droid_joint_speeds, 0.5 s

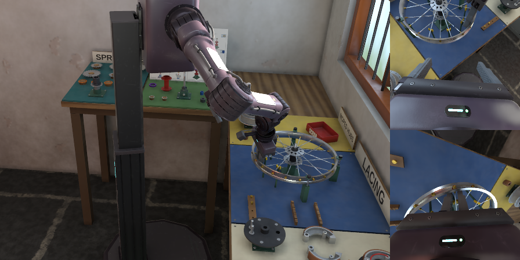R joints 25 73 -60 114 -49 -14 -70, 350 -241 95, 10 31 -94, -9 95 30, 12. L joints 23 45 -80 131 -15 -51 48, 283 -49 176, 34 -56 -76, -86 -52 0, 110. Torso joints 918. Base. Camera -196 -1453 952, 21 84 -50, 98 -22 4

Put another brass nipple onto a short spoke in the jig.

[0.02, 0.10, 0.04, 0.10, -0.05, 0.05, 0.07, 0.86, 0.00, 0.00, 0.00, 0.00, 0.00, 0.00, 0.00, 0.00, 0.000, 0.000, 0.000, 0.000]
